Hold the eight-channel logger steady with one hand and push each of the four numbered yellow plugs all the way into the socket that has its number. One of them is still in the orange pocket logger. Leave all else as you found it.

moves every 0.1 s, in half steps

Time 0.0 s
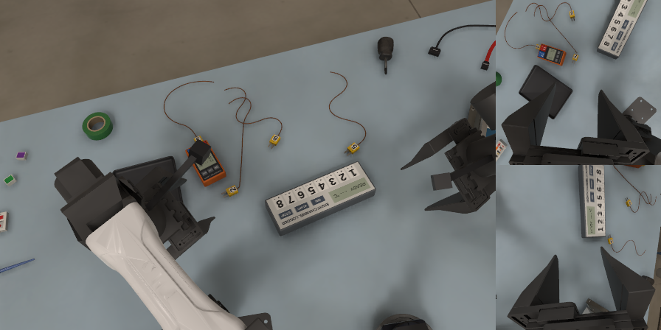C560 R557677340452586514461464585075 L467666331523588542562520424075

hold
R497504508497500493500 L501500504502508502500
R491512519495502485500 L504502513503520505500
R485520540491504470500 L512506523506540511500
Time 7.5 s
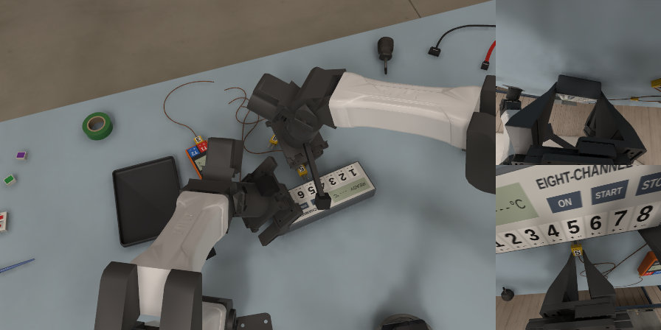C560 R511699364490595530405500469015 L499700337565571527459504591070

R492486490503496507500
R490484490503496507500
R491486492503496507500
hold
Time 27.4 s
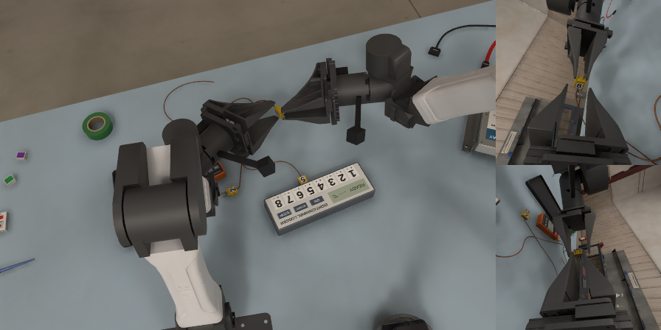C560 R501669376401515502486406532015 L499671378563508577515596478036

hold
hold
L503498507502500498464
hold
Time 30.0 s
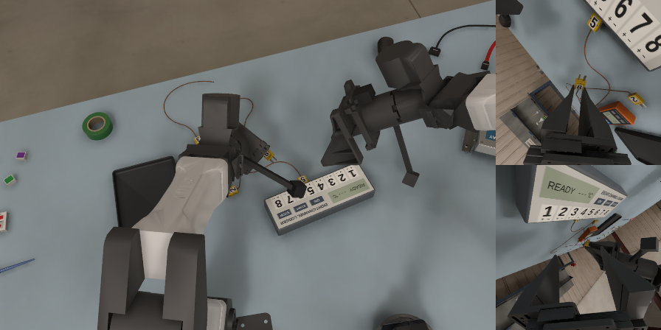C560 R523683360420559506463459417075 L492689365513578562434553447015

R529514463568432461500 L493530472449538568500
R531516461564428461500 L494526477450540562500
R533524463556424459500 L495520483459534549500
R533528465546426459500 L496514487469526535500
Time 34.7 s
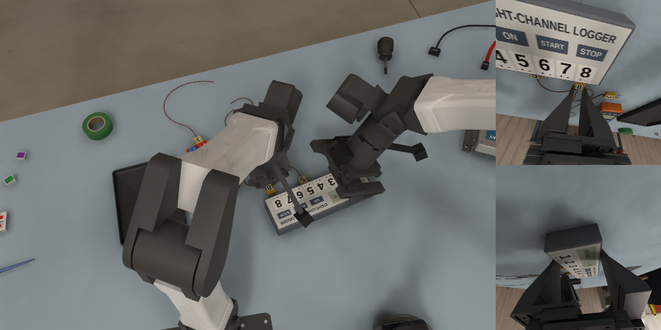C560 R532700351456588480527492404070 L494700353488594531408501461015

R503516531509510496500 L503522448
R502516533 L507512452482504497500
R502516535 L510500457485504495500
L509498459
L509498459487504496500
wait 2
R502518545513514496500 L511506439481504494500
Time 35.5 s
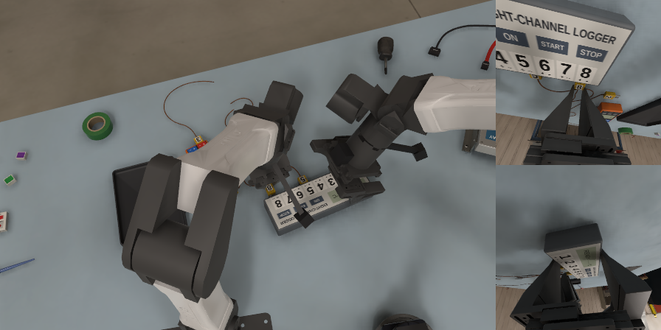C560 R532700351457588480527491404070 L494700353487594531408501461015

R502522557517518495500 L513512417475504493500
R499520575523522496500 L516514401469506490500
R496518591529528497500 L516516387461506489500
R493516608535534500500 L517518381452508493500
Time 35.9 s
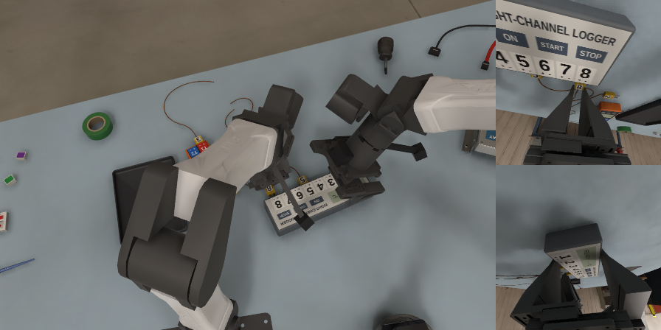C560 R532700351456588480528492404070 L493700352487593534408502460015

R491514626540538501500 L518520375443508498500
R490510657550548503500 L520520357433510498500
R488504689560558507500 L519520341426510495500
R486498723572568509500 L517518306414508491500
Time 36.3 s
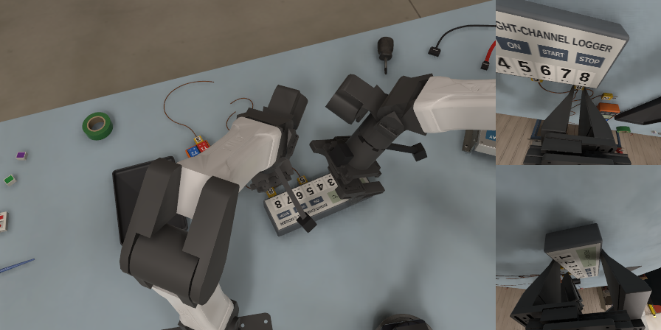C560 R532700351456588481527492404070 L494700350485594530408498460015

R487490752581578513500 L515516271402508489500
R488488760583580513500 L513512248393510485500
R487486762585578513500 L512508228385512483500
R489488742581570513500 L514508230385514481500
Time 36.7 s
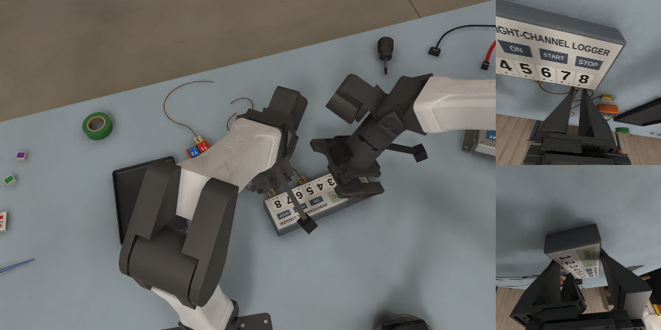C560 R532700352456588482523492403070 L494700349486595529408499460015

R491490720577562510500 L517508239387516482500
R491492706572556509500 L517506259393516483500
R492496694568552508500 L517506280401514484500
R492496692 L517506294409512486500
L517506304413510484500
L517508306
hold
R492496692
hold
R493498688566552508500 L516508310415510487500
R494502670558548506500 L512508330425512489500
R496506644550540503500 L509508357439512491500
R506512592533524500500 L507504406459510493500
R515516541517508495500 L506498456481506494500
R522516504503498492500 L503488492496504497500
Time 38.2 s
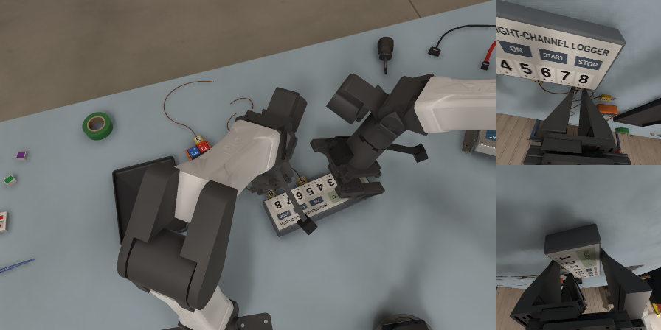C560 R532700351456588480525491404070 L494700350487594531408500460015

R527516476496492491500 L502480521509502497500
R528516468492490488500 L499478528512500500500
R528518466490492488500 L500478533514502501500
L502478533
L502476533514502499500
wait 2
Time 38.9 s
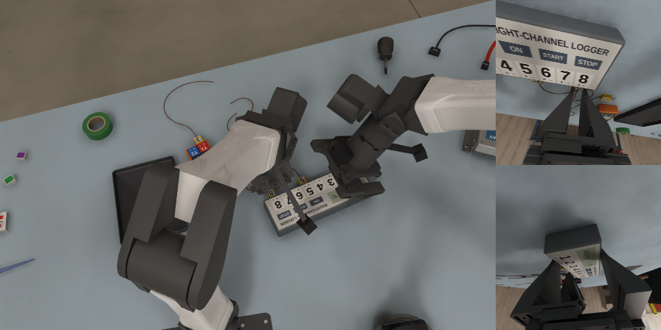C560 R532700350456587479528491404070 L494700351487594532409501459015

R519506487495498493500 L501486518510502500500
R508494499500502498510 L501496506504502501510
R503488509502502502500 L501502496500502502506
R496482511505502505500 L500504488498502502500
L498506487496502501500
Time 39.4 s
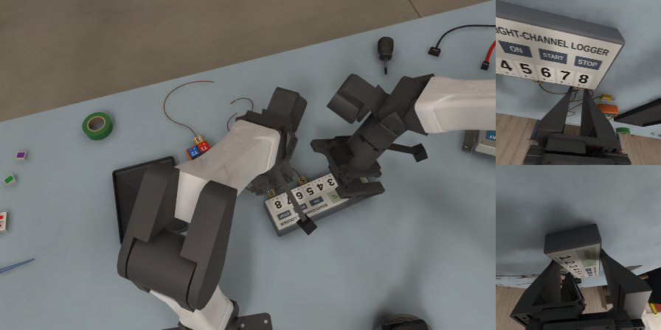C560 R532700350455587479527491404070 L494700350487594532408501460021

R499478508504502503500 L498502489
R499468508504500503500 L502488498500502500500
R495456507505498505500 L503470507502502498500
R476444510510488512500 L493458517500498498500
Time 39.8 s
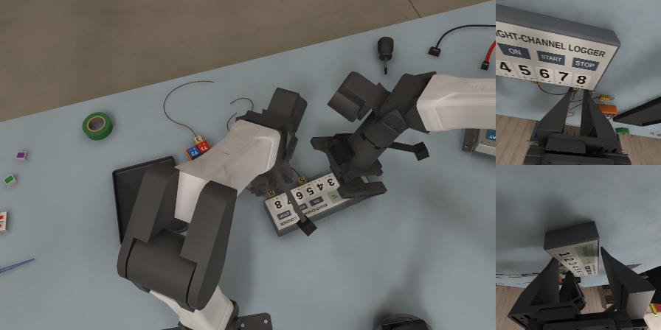C560 R532697350455587479528491404075 L494699350486594531408500460021

R453442512515478521500 L481450527498496498500
R421458522521462532500 L460454544492492499500
R391474531529450544460 L439464558486488498513
R369492539537442551460 L422480571482486497500
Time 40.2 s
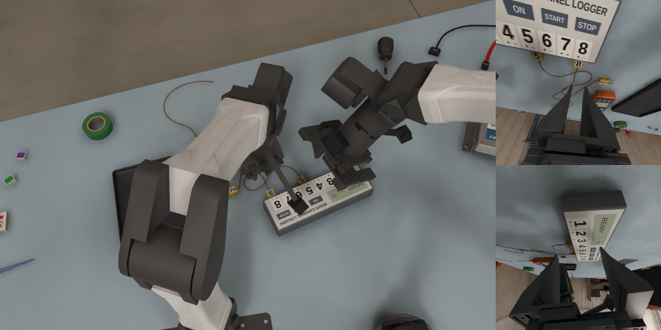C560 R522690354446582480545507411062 L488692356486595527410499456023

R365504541541440552460 L411494575481488494500
R365506541546440551460 L405502578483490493500
R365504541547442553500 L404504580486492489500
R365502541551444554500 L407508579490496490500
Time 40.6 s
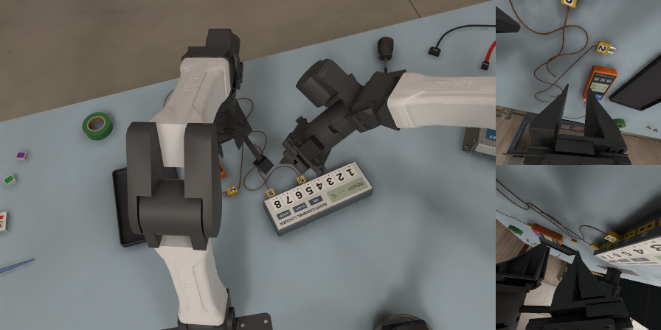C560 R500691361430568477564544437000 L473691370488598517413498450034

R367500541551448554500 L414512574492498490500
R371502540552452552500 L427520558492500490500
R378506537550456550500 L442524542491500492500
R395518528544464540500 L459524525491502492500
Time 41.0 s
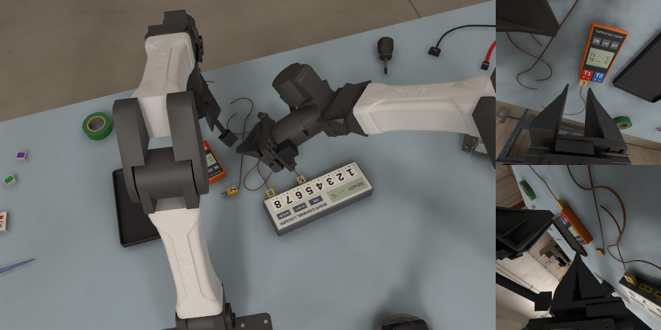C560 R478691368419552474558577473000 L460693381493599513414501449034

R418526518535472531500 L475522516
R444528508523480520500
R463524503514486513500
R476516500
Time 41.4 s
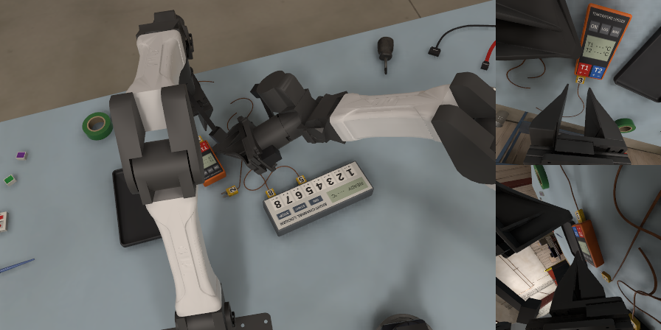C560 R468695371415545472549587493000 L457695382495599511413501450034

hold
R491502496503496505500
hold
hold
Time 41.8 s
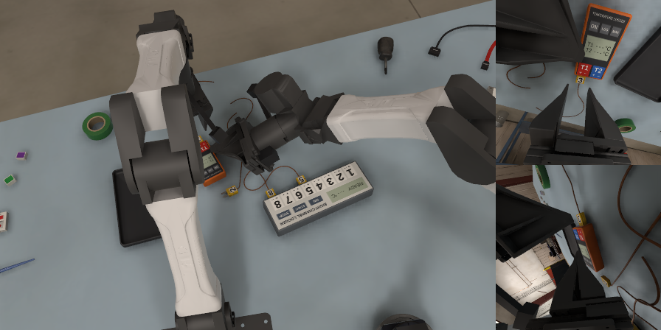C560 R467695372415544472548588495000 L457695382495599511414501450034

R497520491498500500500 L498518500
R500532488496502497500 L499530496496502499500
R499538484494502497500 L499540494
R497538481 L498544487
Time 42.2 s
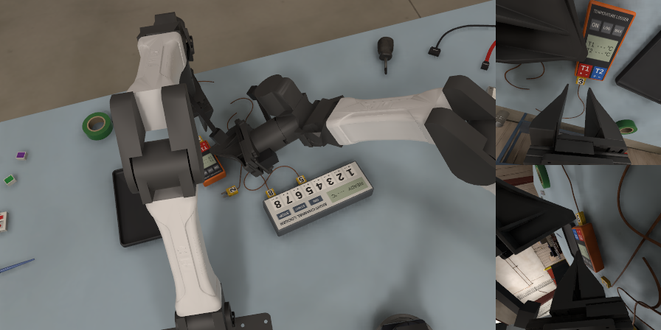C560 R466696371415544472547588494000 L457697383495599512413501450034

R497536485496502499500 L500540490
R500536490496502497500 L499534492496500497466
R508546491495502493500 L499524496
R516558491492502486500
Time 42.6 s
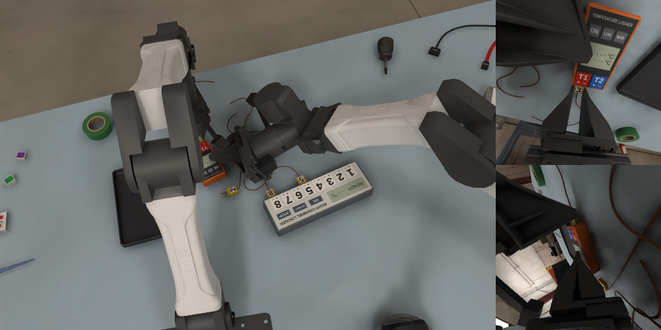C560 R466699369415544472547588493000 L457701382495599511413501450015

R523572488489504480500
R533596484485504473500
R544618480482506466500
R553638475477508459500
R560650472476508455500
R565658469474508453500
R565660469472508452500
hold
hold
R500500500500500500500 L500500500500500500500
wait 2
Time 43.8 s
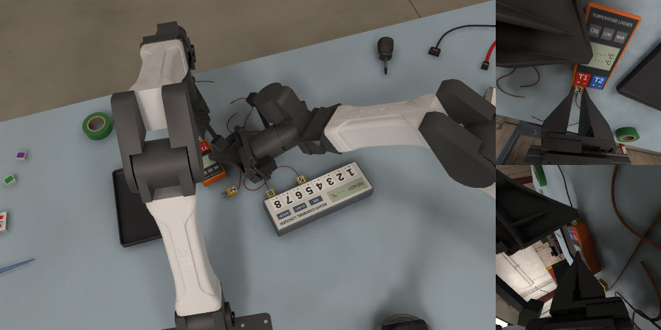C560 R466698369414543472546588494000 L457701382495599511413501450015

hold
hold
R517548487491502484500 L493500507502500502500
R533588475484502475500 L485500518503500505500
R556630461475504461500 L477496537511500506500
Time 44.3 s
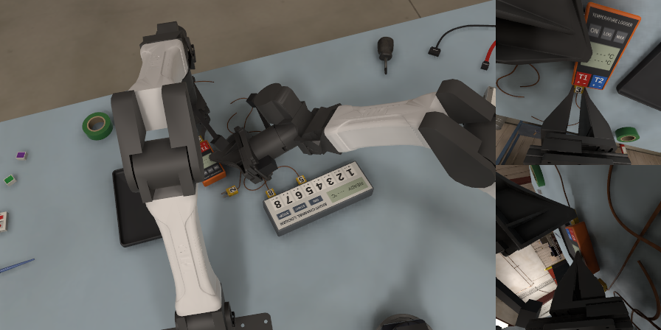C560 R466700369415544472547588493000 L457701382495599510413501450015

R579674447465504445500 L467492557519500509500
R595700436459504436500 L457488582532498514500
R606716428454504429500 L446484606544496518500
R607718426452506426500 L440480619549494521500
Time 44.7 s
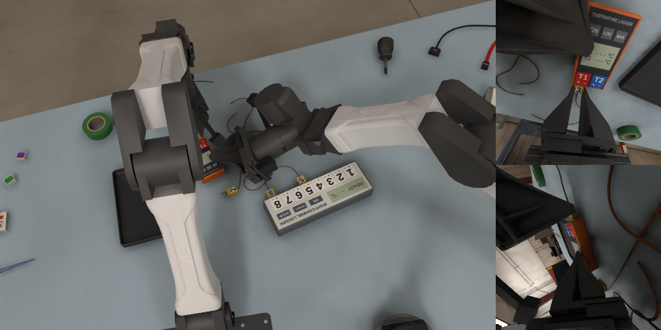C560 R466701369415545472548587493000 L456701385494599513413501450015

R607718426 L437476627553492524500
L439472625553492524500
R603708427454504431500 L438468629555492524500
R581662444461502444500 L439468627555492522500
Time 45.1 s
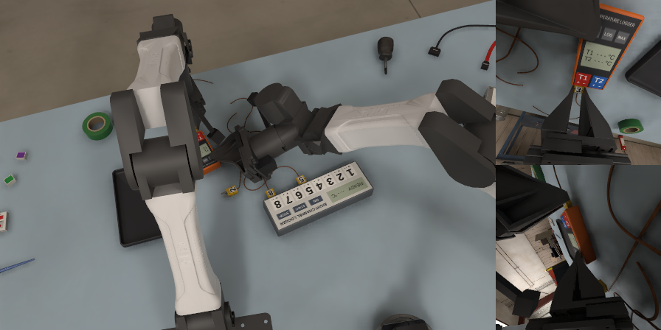C560 R466700370415545473548587493000 L453700389490598519414501449015

R556614461471500460500 L442470618551494521500
R540586469475498469500
R529568477480500474500
R527564476482500476500
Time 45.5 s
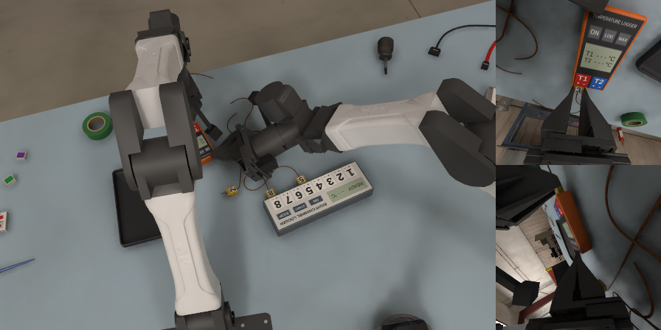C560 R466699370414544473547588493000 L451699393487596525414502449015

hold
R525564474
hold
R525562476 L464480575532496512500
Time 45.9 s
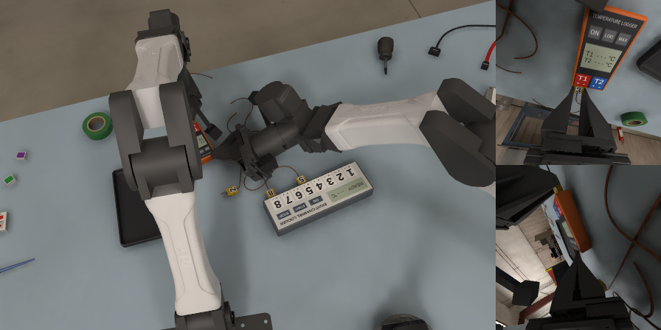C560 R466699370414544473548588493000 L451699393487596525414502449015

R520546481487498483500 L468488565523498508500
R514526488492500488500 L474496554511498504500
R503494496496500497500 L487508526493500495500
R493460503503498505500 L506520489472502487500
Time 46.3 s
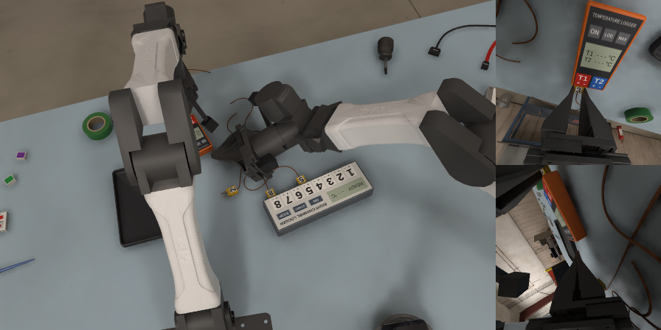C560 R467699371415545473548587492000 L449699397489596524414503449015

R491448503505498507500 L513522472468502484500
R491446503503498505500 L513518472474502487500
R495464503502498502500 L513504474
R493480503500496502500 L517496475496500497500
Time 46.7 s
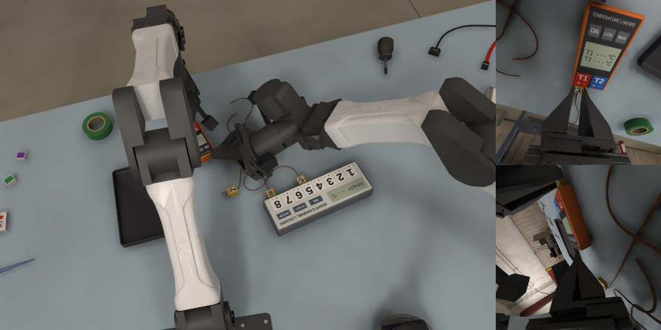C560 R467698371415546472549587492000 L452701394494599512414501449015

R493484505 L519496463498500500500
R491486506 L521496451
R495498507 L526496448
R497504506 L527496452
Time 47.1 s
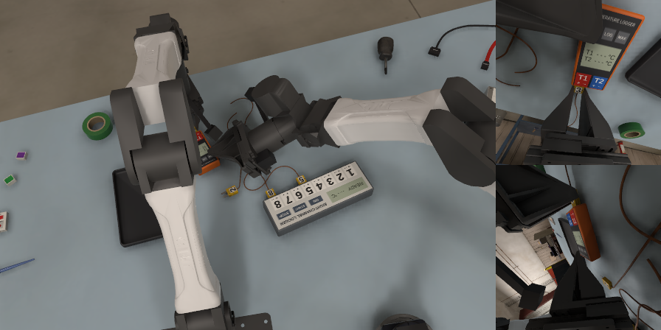C560 R466696371415544472548588493000 L455701387494599512414501449015

R501512504 L524496458
L516496466
L510496477500500502500
hold
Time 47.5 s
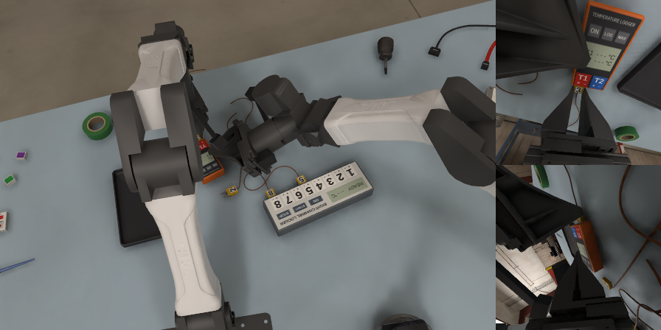C560 R466696372415544472548588493000 L457701383494599512414501449015

R500512502 L506496491
hold
hold
R495508503500500502500 L501496496500502502500
R493508505497500504500 L498496500502502502500
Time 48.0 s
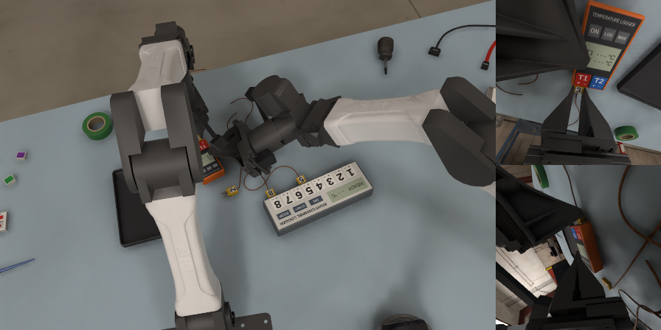C560 R466696372415544472547588493000 L457701383494599512414501450015

R490510508 L498494500504502503500
R489512506496498501500 L498494500506504503500
R495524505496500499500
R506540501493502495500
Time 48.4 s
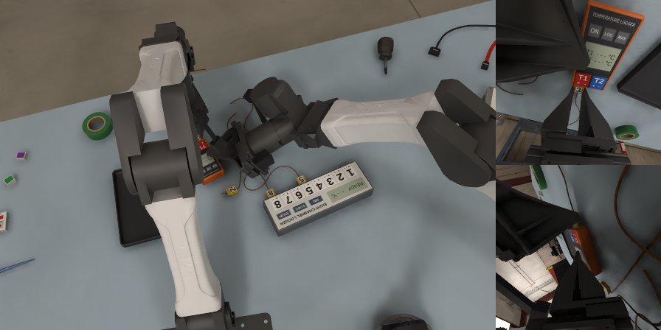C560 R465699372415544471548587491000 L457701383493599514413501450015

R519566493489504484500 L500496500503502505500
R538598482483504472500
R565654465472506454500
R595712444461508434500 L497496504504502503500
R636764423449512414500 L486498520509498504500
R678814404438516391500 L474498542517494507500
R718852383427518373500 L463492573528492511500
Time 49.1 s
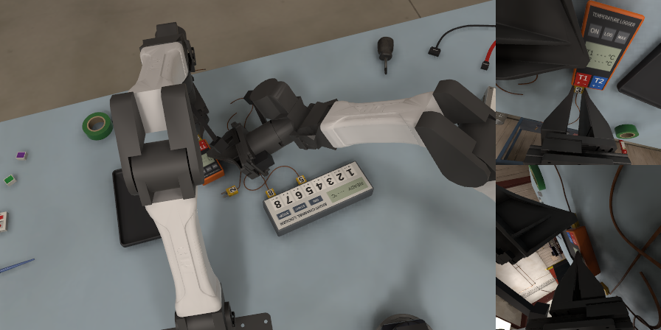C560 R465702371416546471550586491000 L456701383492599515413501450015

R754884363418520357500 L449484601540490517500
R765888351414518355500 L437474625551490521500
R768890341411518352500 L427466645561492525500
R769890335409516352500 L420462660566494528500
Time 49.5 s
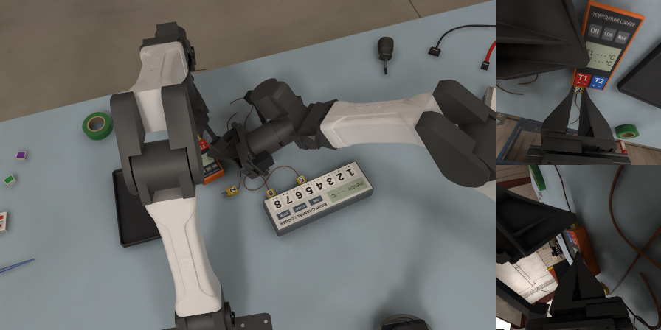C560 R466703371416547471551586491000 L456701384492599515413501450015

R771890329407516351500 L414456672572494531500
R772888323405514349500 L409446681578490532500
R774888320 L408438683579484533500
R774888324 L438452617551488519500
